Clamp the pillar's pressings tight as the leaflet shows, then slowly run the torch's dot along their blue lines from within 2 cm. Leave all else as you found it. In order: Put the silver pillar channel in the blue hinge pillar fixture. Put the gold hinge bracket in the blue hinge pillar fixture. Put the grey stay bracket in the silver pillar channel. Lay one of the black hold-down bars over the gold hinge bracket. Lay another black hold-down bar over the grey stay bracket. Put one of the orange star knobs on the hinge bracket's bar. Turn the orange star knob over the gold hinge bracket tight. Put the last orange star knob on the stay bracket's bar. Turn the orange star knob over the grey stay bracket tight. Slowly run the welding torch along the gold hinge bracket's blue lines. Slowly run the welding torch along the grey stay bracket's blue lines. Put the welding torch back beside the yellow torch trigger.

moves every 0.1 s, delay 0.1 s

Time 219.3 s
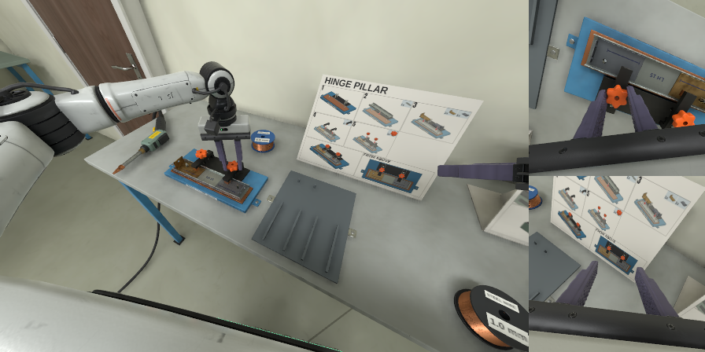C548 R600572318496571571600500505068e627560209 L469606353500600500400500500036e407540311 E512548

hold
hold
hold
hold
L500500500500508500500
L500500500500517500500
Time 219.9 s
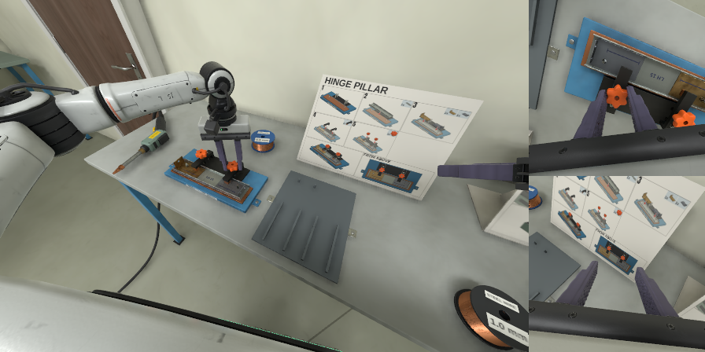C548 R600572318496571571600500505068e627560209 L469606353500600500400500496036e407540311 E512548

L500500500500523500500
L500500500500525500500
L500500500500525500500
L500500499500525500500
L500500499500524500500
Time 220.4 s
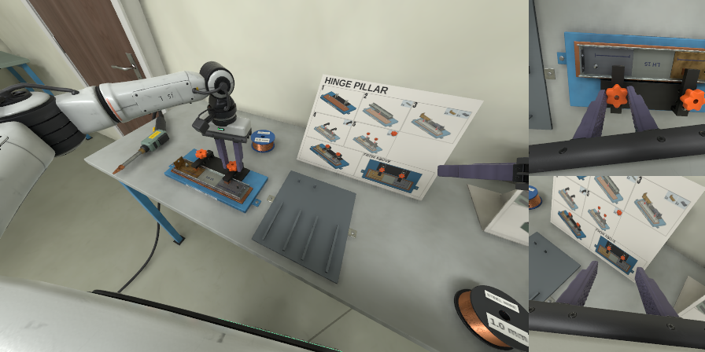C548 R600572318496571571600500505068e627560209 L469606353500600500405500532037e407540311 E512548

L500500500500522500500
L500500500500514500500
hold
hold
L500500500500500500511
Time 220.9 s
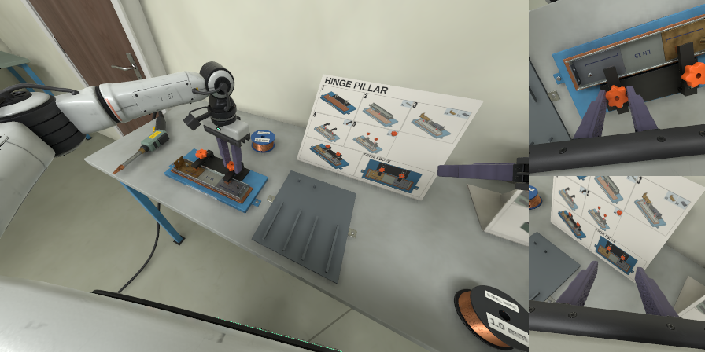C548 R600572318496571571600500505068e627560209 L469606353500600500419500559036e407540311 E512548

hold
hold
hold
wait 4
R486502499500498500500 L500487500
R470504499501496500500 L499475501500499500531
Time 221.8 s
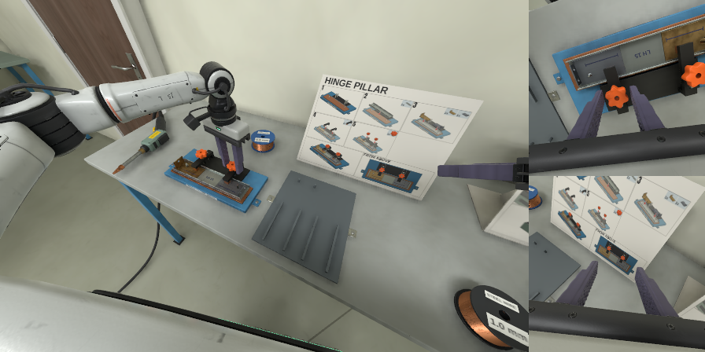C548 R600572318496571571600500505068e627560209 L469606353500600500419500559047e407540311 E512548

R458505502501494501500 L491472504502491499500
R450508507501493501500e497513526 L482476508503481498500
R447508511502492501500e491524537 L472482513504470496500
R447507512502492501500e486527541 L465489516504462494500
R447507511502492501500 L462495517504460492500
